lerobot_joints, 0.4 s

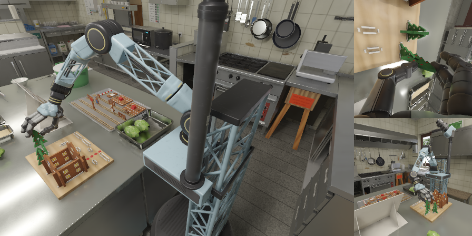R joints -21 50 -2 83 53 49 -110, 783 427 144, -3 61 -79, -4 79 61, 32, tips 0 1 170, 30 76 178, 0 56 180, -30 76 178. Torso joints 568. Base. Camera -263 559 794, 51 -64 -57, -77 -64 3
{"j1.pos": -20.8, "j2.pos": 49.7, "j3.pos": -2.1, "j4.pos": 83.3, "j5.pos": 53.3, "j6.pos": 48.7, "j7.pos": -110.2, "grip.pos": 21, "thumb_x.pos": 0.0, "thumb_y.pos": 0.9, "thumb_z.pos": 170.1, "index_x.pos": 30.3, "index_y.pos": 76.0, "index_z.pos": 178.1, "middle_x.pos": 0.0, "middle_y.pos": 56.4, "middle_z.pos": 179.9, "ring_x.pos": -30.3, "ring_y.pos": 76.4, "ring_z.pos": 178.0, "t1.pos": 567.7, "forward.pos": 0.0, "left.pos": 0.0, "turn_left.pos": 0.0}

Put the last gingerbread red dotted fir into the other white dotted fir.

{"j1.pos": -20.9, "j2.pos": 51.3, "j3.pos": -2.3, "j4.pos": 83.4, "j5.pos": 54.8, "j6.pos": 47.8, "j7.pos": -112.1, "grip.pos": 11, "thumb_x.pos": 0.0, "thumb_y.pos": 4.9, "thumb_z.pos": 167.5, "index_x.pos": 30.3, "index_y.pos": 76.3, "index_z.pos": 178.0, "middle_x.pos": 0.0, "middle_y.pos": 50.5, "middle_z.pos": 179.9, "ring_x.pos": -30.3, "ring_y.pos": 76.7, "ring_z.pos": 177.9, "t1.pos": 567.8, "forward.pos": 0.1, "left.pos": 0.0, "turn_left.pos": 0.0}
